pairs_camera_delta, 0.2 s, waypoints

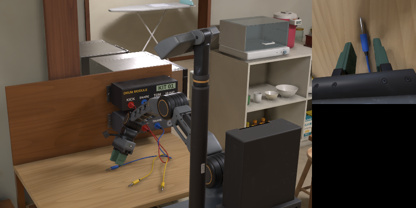R -173 250 2189, -39 92 1, -59 -25 77, 34. Base. Camera 987, 0 -95 -33

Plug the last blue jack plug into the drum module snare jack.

position x=-4 y=+16 z=+3 rotation rx=-0.6 ry=-0.1 rz=+1.3 | base forward=+0 left=+0 turn_left=+0.0
